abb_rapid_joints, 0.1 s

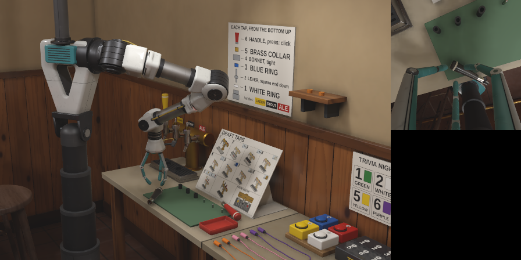R joints 64 58 -125 133 33 -64 -94, 308 -202 75, 6 1 -100, -99 -16 -6, 49, tips 0 -31 199, 27 15 200, -27 15 200. Torso joints 527. Base. Camera -1595 -1310 882, 87 42 -25, 43 -90 0
MoveAbsJ [64.5,57.9,-124.5,132.6,32.7,-63.6,-94.5], vmax, fine, tool0;
g_MoveTo 49.2;
Set_thumb [0.0,-31.1,199.3];
Set_index [26.8,15.3,199.6];
Set_middle [-27.1,15.3,199.6];
Set_torso [527.3];
Set_base [0.0,0.0,0.0];

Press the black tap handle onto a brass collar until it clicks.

MoveAbsJ [61.3,55.7,-124.7,127.1,30.6,-60.2,-94.2], vmax, fine, tool0;
g_MoveTo 48.9;
Set_thumb [0.0,-30.2,199.5];
Set_index [26.9,15.3,199.7];
Set_middle [-26.7,14.9,198.8];
